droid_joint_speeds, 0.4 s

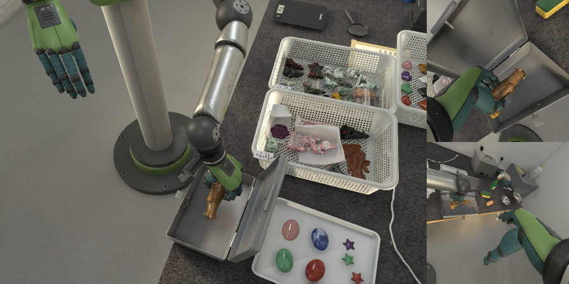R joints 97 49 -79 124 69 -88 69, 486 -140 427, 0 0 -100, 100 10 0, 96, tips 15 -12 123, 21 106 124, 4 106 125, -13 107 122, -28 104 102. L joints 65 6 -75 44 43 -77 86, 684 84 93, -19 -21 -96, -68 -68 29, 36, tips 15 -23 124, 21 -76 125, 4 -72 125, -12 -68 122, -27 -70 109. Camera 1034 -49 896, -52 18 -84, 34 94 0

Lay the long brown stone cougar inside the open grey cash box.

[0.00, 0.00, 0.00, 0.00, 0.00, 0.00, 0.00, 0.00, 0.000, 0.000, 0.000, 0.000, 0.000, 0.000, 0.000, 0.000, 0.000, 0.000, 0.000, 0.000, 0.000, 0.000, 0.000, -0.11, -0.09, -0.01, -0.22, -0.06, 0.19, -0.03, 0.77, 0.000, 0.000, 0.000, 0.000, 0.000, 0.000, 0.000, 0.000, 0.000, 0.000, 0.000, 0.000, 0.000, 0.000, 0.000]
